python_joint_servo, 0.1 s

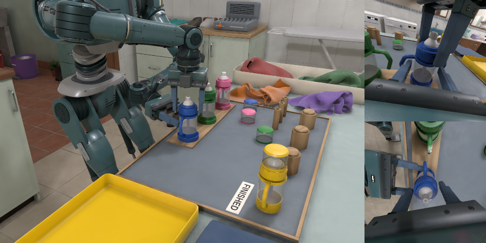R joints 94 37 -104 101 -89 78 138, 456 -147 919, -1 0 -100, 96 27 -1, 68. L joints 46 -3 -100 88 -35 -86 -84, 441 -144 876, 97 -19 -16, -20 -98 0, 67. Torso joints 402. Base. Camera 859 -919 1291, -43 79 -43, 88 48 0
right.servo_j([1.641, 0.644, -1.821, 1.764, -1.552, 1.362, 2.404])
right.gripper.move(0.068)
left.servo_j([0.797, -0.056, -1.754, 1.536, -0.616, -1.497, -1.468])
left.gripper.move(0.067)
torso.move(0.402)
base.move(0.000, 0.000, 0.000)

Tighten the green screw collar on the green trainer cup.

right.servo_j([1.633, 0.647, -1.811, 1.761, -1.551, 1.366, 1.921])
left.servo_j([0.787, -0.043, -1.786, 1.611, -0.629, -1.569, -1.482])
torso.move(0.403)
